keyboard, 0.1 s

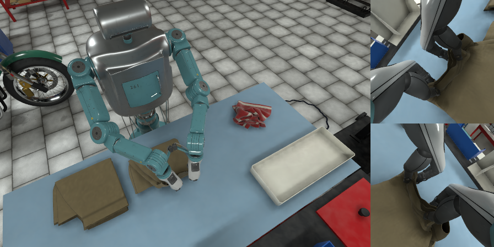R -80 914 334, -20 95 25, 71 32 -63, 1, tips 16 34 125, 21 50 125, 4 50 124. L 6 913 378, -10 95 30, -13 -31 94, 0, tips 15 -35 125, 21 -50 126, 4 -50 125. Base. Camera 956, -2 81 59, 100 2 0

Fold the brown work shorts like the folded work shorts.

R> f2 x1 L> f1
